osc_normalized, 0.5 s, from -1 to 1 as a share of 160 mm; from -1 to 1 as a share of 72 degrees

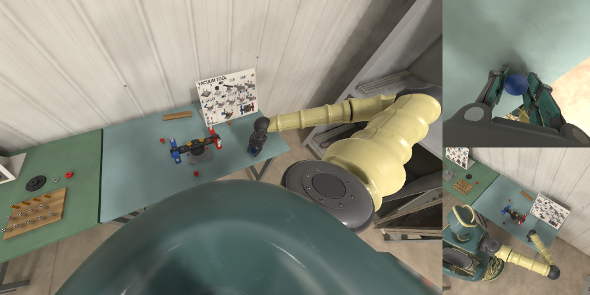R 408 -473 29, 0 0 -100, -94 -35 0, 38. Base. Head -33 57. Camera 109 -39 804, 46 -30 -84, -54 -84 0

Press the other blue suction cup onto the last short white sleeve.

[-0.006, -0.001, 0.056, 0.000, 0.000, 0.000, 0.49, 0.000, 0.000, 0.000, 0.000, 0.000]
